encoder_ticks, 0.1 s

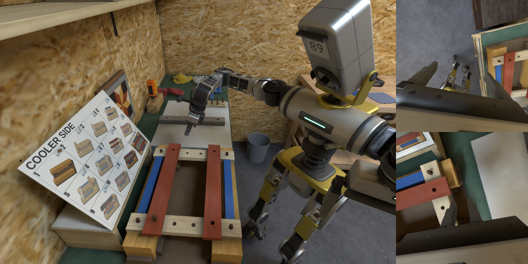R joints 69 82 -61 124 73 -95 80, 390 -386 195, 25 -21 -94, -65 -76 -1, 26. L joints 135 53 -104 98 -60 109 -106, 388 264 389, 0 0 -100, 46 -89 0, 110. Torso joints 468. Base. Camera 729 268 737, -41 -69 -60, -85 52 -1
2831,2977,1354,3453,2875,967,2955,26,3589,2649,863,3163,1369,3284,844,110,468,0,0,2048

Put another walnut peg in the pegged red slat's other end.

2802,3115,1351,3489,2917,1033,2926,26,3589,2650,863,3164,1368,3284,845,110,468,0,0,2048
